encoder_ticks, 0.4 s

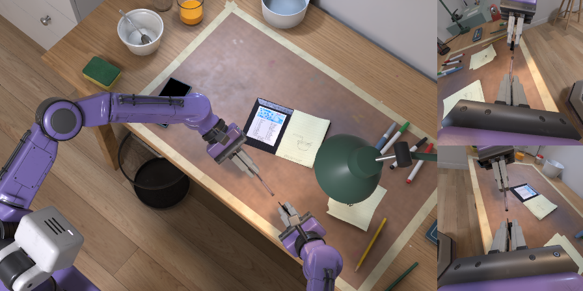R joints 141 47 17 105 34 -33 57, 574 -191 87, 42 75 -52, 89 -24 38, 11. L joints 112 14 45 70 33 -52 67, 604 -58 88, 2 -87 -50, -87 23 -43, 7. Torso joints 566. Camera 63 -437 1605, 32 29 -90, 65 -76 -2
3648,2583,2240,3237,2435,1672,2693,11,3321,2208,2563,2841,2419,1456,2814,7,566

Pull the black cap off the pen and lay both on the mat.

3541,2492,2245,3089,2507,1476,2911,0,3276,2141,2533,2713,2453,1304,3003,0,566
